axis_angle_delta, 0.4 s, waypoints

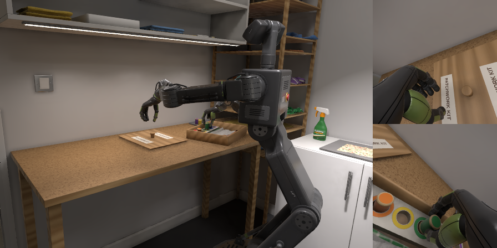R 454 -320 64, 18 -2 -98, 98 -9 18, 24, tips 15 27 124, 24 65 125, 6 66 125, -10 43 56, -22 42 51. L 640 57 136, 0 0 -100, -100 -8 0, 31, tips 15 -24 124, 21 -70 125, 4 -70 126, -13 -70 122, -27 -72 109. Base. Camera -270 1279 453, 47 -85 -22, -87 -49 3

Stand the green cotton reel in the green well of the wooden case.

right position: 0.2 0.1 -0.2; gripper: 0.8; thumb: 0.0 1.0 -0.2; index: -0.1 -0.3 -0.1; middle: 0.0 -0.6 -0.2; ring: 0.0 0.0 -0.1; little: 0.1 -0.1 0.1
left position: 0.0 0.0 0.0; thumb: 0.0 0.0 0.0; index: 0.0 0.0 0.0; middle: 0.0 0.0 0.0; ring: 0.0 0.0 0.0; little: 0.0 0.0 0.0
base: 0.0 0.0 0.0
